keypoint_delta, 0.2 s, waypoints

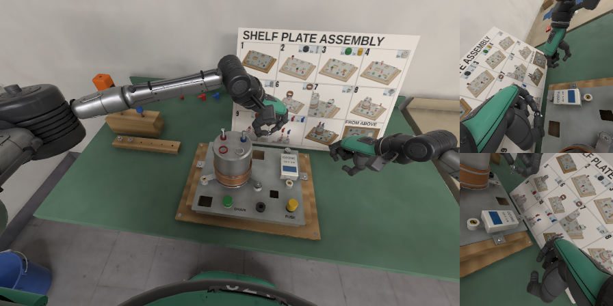R 324 482 331, 0 100 0, -40 0 91, 10, tips 18 29 107, 17 65 108, 6 44 74, -10 40 66, -22 39 59. L 106 397 383, 0 100 0, -90 0 -44, 4, tips 18 -33 107, 18 -59 108, 6 -43 67, -10 -41 61, -21 -40 55. Base. Head 8 48. Camera 557, -1 78 62, 100 1 0

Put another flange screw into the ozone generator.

R500499499502500496498500504t500500500i500499500m500500499r500500500l501501499 L540550430502500508498500492t500497499i501506497m500500500r499499499l500500501 B500500500
